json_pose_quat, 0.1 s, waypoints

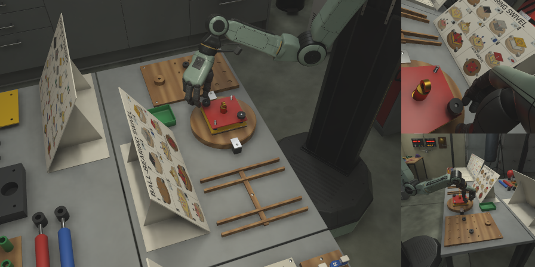R 502 -328 75, 0 1 -100, 100 9 0, 32, tips 20 31 149, 31 83 150, 8 81 149, -13 48 80. Base. Camera 1275 382 1071, -49 -45 -75, -67 75 -2
{"arm": {"position": [0.502, -0.328, 0.075], "rotation": [0.001, -0.674, -0.739, -0.004], "gripper": 0.032, "thumb": [0.020, 0.031, 0.149], "index": [0.031, 0.083, 0.150], "middle": [0.008, 0.081, 0.149], "ring": [-0.013, 0.048, 0.080]}, "base": [0.000, 0.000, 0.000]}

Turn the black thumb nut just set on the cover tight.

{"arm": {"position": [0.518, -0.289, 0.076], "rotation": [-0.001, -0.677, -0.736, -0.002], "gripper": 0.031, "thumb": [0.021, 0.031, 0.148], "index": [0.030, 0.080, 0.150], "middle": [0.008, 0.081, 0.150]}, "base": [0.000, 0.000, -0.002]}
